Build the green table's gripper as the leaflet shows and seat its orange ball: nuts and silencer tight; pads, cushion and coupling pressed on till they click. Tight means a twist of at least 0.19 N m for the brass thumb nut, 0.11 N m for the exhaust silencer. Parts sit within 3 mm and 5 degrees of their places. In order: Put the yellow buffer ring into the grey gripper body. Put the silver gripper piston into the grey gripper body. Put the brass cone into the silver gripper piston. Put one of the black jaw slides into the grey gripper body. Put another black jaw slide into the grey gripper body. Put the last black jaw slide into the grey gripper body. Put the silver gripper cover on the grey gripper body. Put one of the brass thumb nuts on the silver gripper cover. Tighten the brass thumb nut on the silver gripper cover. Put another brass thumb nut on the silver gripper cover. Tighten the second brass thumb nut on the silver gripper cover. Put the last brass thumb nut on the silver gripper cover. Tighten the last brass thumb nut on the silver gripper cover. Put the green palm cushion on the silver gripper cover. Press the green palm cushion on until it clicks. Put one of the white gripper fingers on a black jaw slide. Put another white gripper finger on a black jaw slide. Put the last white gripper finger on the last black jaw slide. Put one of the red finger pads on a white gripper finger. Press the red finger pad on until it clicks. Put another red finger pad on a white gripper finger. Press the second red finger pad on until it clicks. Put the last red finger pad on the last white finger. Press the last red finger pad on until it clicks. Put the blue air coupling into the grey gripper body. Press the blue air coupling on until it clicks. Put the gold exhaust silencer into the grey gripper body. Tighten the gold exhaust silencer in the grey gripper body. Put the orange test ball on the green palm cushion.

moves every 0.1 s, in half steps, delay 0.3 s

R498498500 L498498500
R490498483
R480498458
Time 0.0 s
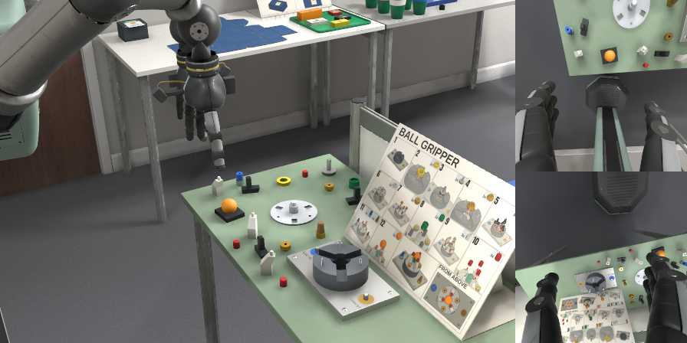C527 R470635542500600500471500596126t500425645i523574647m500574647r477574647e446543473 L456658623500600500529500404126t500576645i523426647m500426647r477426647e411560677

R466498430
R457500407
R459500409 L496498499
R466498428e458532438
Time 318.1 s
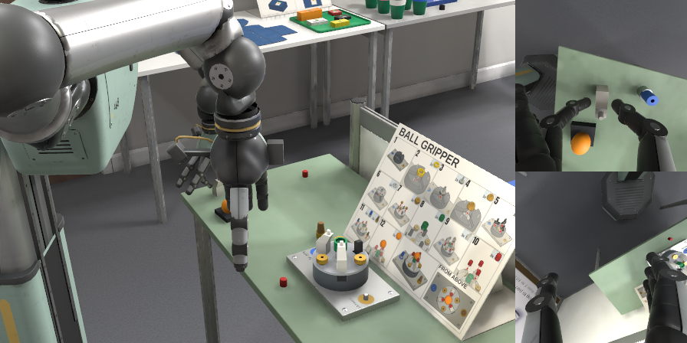C527 R489624449500600500506500600126t500425645i523574647m500574647r477574647e440543394 L464712648499600500582500557030t500525645i523397629m500477646r477400631e418585673

Lt500498500m500501500r500498498
L500498498t500495500m500505500
hold
L500498498t500495500m500505500r500497497
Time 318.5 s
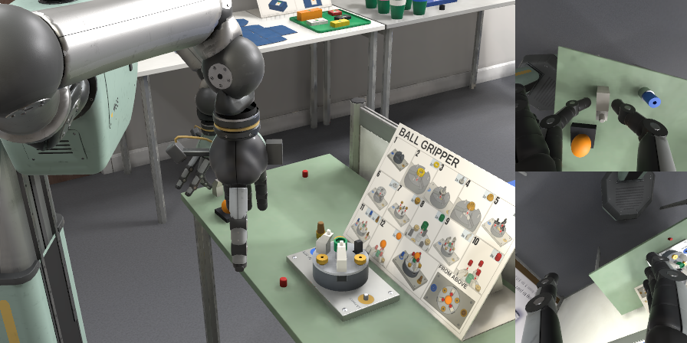C527 R488623449501600500506500600126t500425645i523574647m500574647r477574647e440543394 L463712648500600500582500558030t500525645i523397629m500477646r477400631e419585673

Lt500495500m500505500
Lt500495500m500505500
Lt500495500m500505500
Lt500498499i500501501m500504498
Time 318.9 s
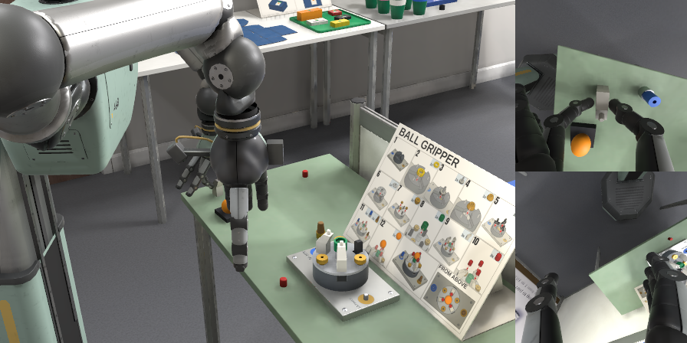C527 R489623449500600500506500600126t500425645i523574647m500574647r477574647e440543394 L464712648500600500582500557020t500520645i523397629m500482646r477401632e419585673

Lt500493497i500505504m500511495r500499499
Lt500489495i500506505m500518492r500502502
Lt500488495i500506505m500518492r500505504
Lt500488495i500506505m500519492r500506504
Li500506505r500506504
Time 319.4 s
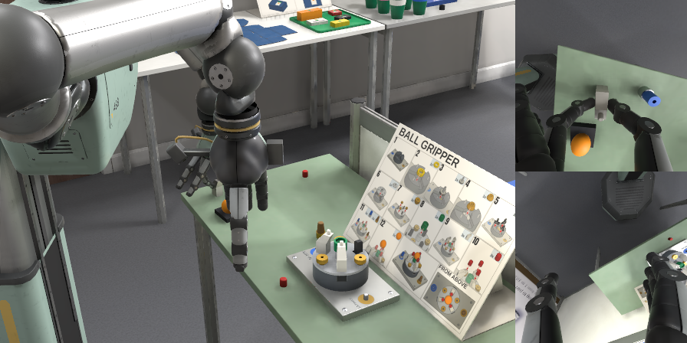C527 R489623449501600500506500600126t500425645i523574647m500574647r477574647e440543394 L464712648500600500582500557015t500517645i523399630m500485646r477402633e419585673

L500494498i500507505r500506504
L501472494i500507504r500507504
L510450485500502500500
L533448456502514500500i500506503r500505503
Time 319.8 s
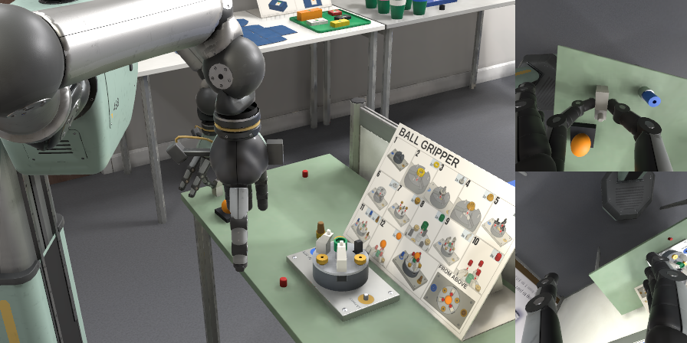C527 R489623449500600500506500600126t500425645i523574647m500574647r477574647e440543394 L464712648500600500582500557013t500517644i523406636m500486646r477409638e419585673

L558458427502526500500i500507504r500505503
L575470411500536500500
L578478405500546500500i500506503r500502501
L578480403500552500500
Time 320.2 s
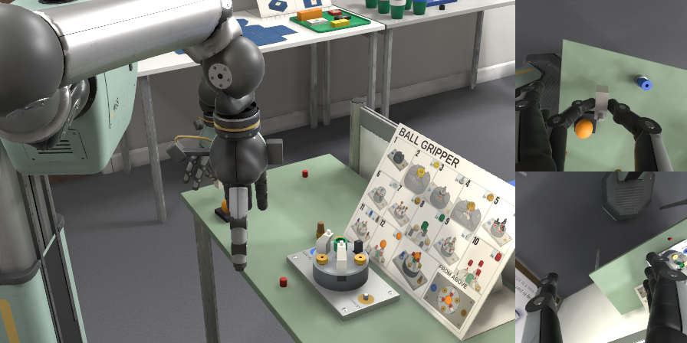C527 R488623449501600500506500600126t500425645i523574647m500574647r477574647e440543394 L467704643500600500584500554013t500517644i523414641m500486646r477415642e418584673

L576478403500556500500
L576478403500560500500
L576478403500562500500
L578478403500564500500e621498432
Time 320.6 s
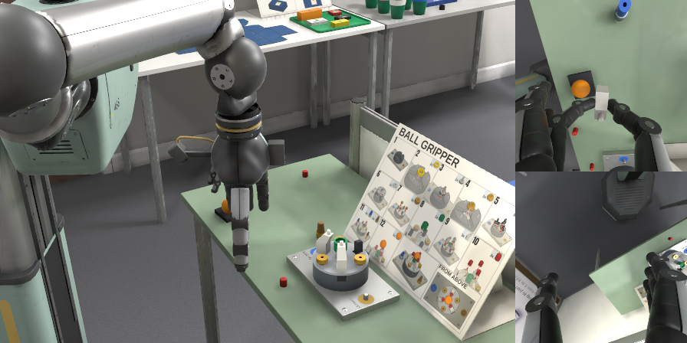C527 R489624449500600500506500600126t500425645i523574647m500574647r477574647e440543394 L485698623500600500597499523013t500517644i523421645m500486646r477419644e443588671

L578480403500564500500
L578480405500564500500
L576478405500562500500
L576478405500558498500
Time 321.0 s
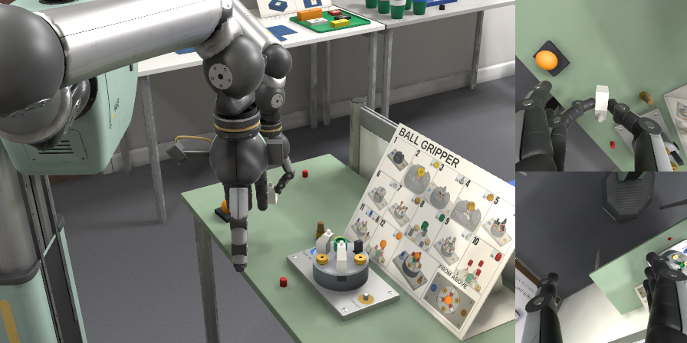C527 R488623449501600500506500600126t500425645i523574647m500574647r477574647e439543394 L502694601500600500597500476013t500517644i523421645m500486646r477419644e470589659

L578478403500556498500
L578480403500552500500e571482394
L576480405500546500500
L573482412500534498500
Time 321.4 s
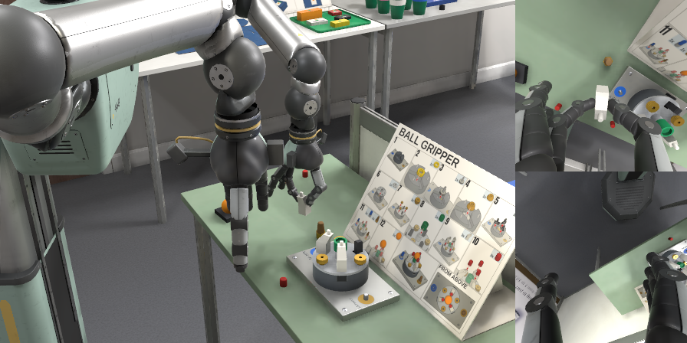C527 R489624449500600500506500600126t500425645i523574647m500574647r477574647e439543394 L520689580500600500575500434013t500517644i523421645m500486646r477419644e491588640

L566488420500524498500
L542506447
L521522474
L505518491
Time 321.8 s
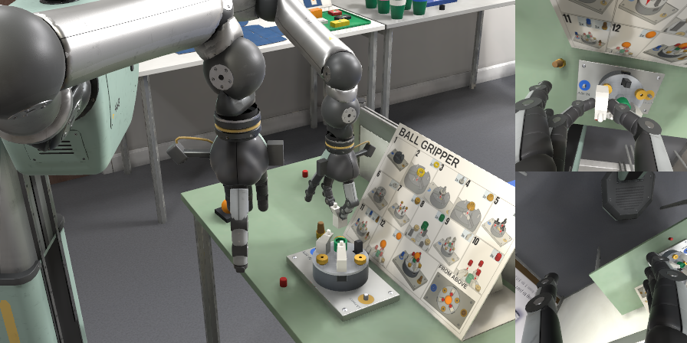C527 R489624448500600500506500600126t500425645i523574647m500574647r477574647e439543394 L537686559500600501548501412013t500517644i523422645m500486646r477419644e504585617

hold
hold
L498498502500502500500
hold
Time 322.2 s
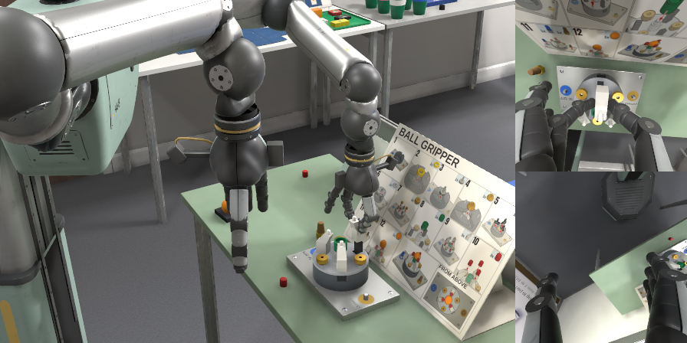C527 R489624448500600500506500600126t500425645i523574647m500574647r477574647e439543394 L544688550501600501544501410013t500517644i523422645m500486646r477419644e507586607

hold
hold
hold
L496500504
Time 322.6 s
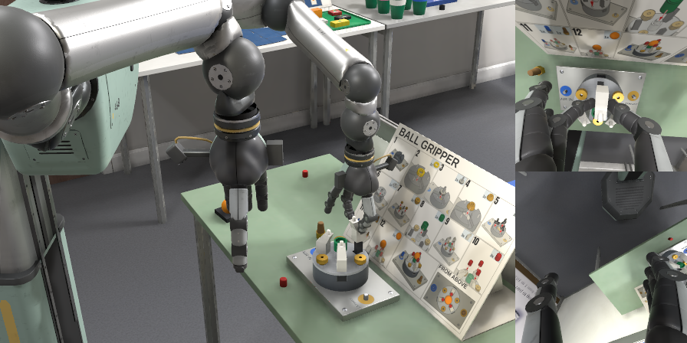C527 R488624448501600500506500600126t500425645i523574647m500574647r477574647e439543394 L544688550501600501543501410013t500517644i523422645m500486646r477419644e507586607

L497500506
hold
hold
hold
hold
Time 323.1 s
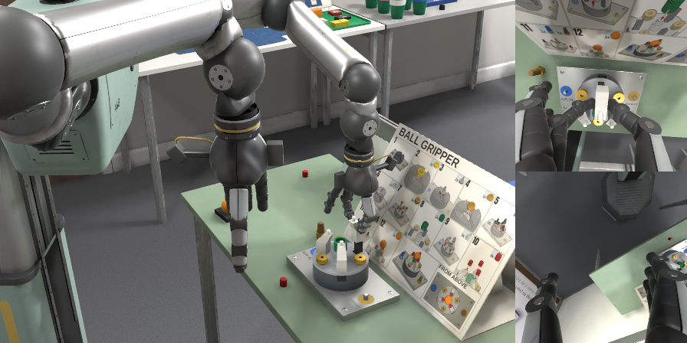C527 R488624448500600500506500600126t500425645i523574647m500574647r477574647e439543394 L544689551501600501543501410013t500517644i523422645m500486646r477419644e507587607

L498498502500498500500
L500502502
L498504502
L498504502
L498504502
hold
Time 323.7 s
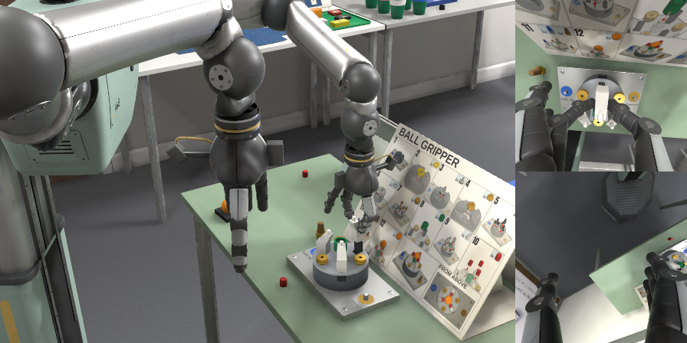C527 R489624448501600500506500600126t500425645i523574647m500574647r477574647e439543394 L544689551501600501544501410013t500517644i523422645m500486646r477419644e507587607

L498502502
L498504502
L496506500
L498508500
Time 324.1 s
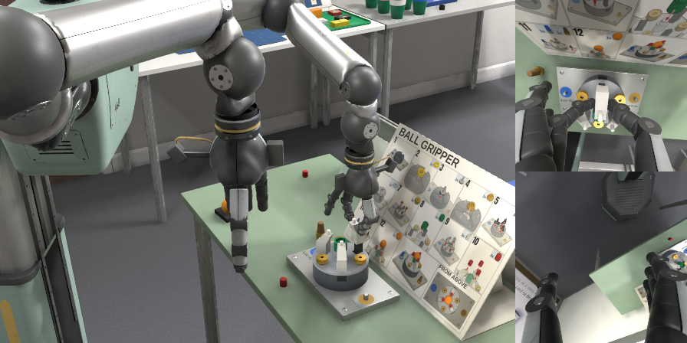C527 R489624448501600500506500600126t500425645i523574647m500574647r477574647e439543394 L544690551500600501544501410013t500517644i523422645m500486646r477419644e507587607

L498510502
L498510502
L498508502
L498508502
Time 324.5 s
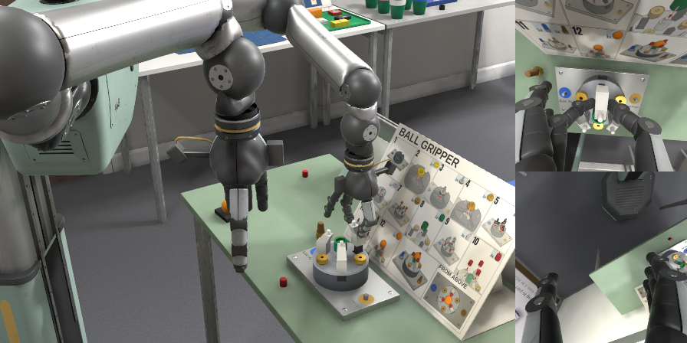C527 R489624448501600500506500600126t500425645i523574647m500574647r477574647e439543394 L544692551501600501544501410013t500517644i523422645m500486646r477419644e507588607

L498508502
L496508502
L498508502
L498508502
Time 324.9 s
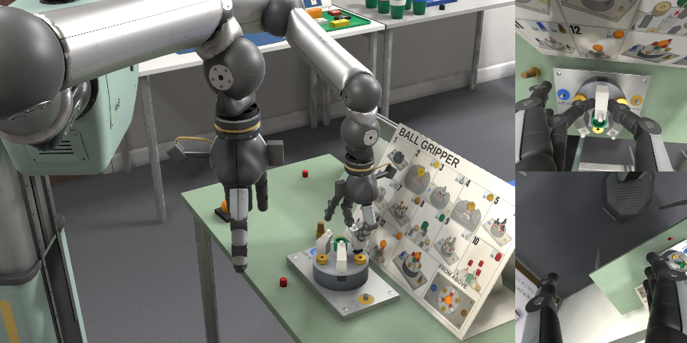C527 R489624448501600500506500600126t500425645i523574647m500574647r477574647e439543394 L544694551500600501544501410013t500517644i523422645m500486646r477419644e507590606

L498506502
L498504502
L498504502
L498504502
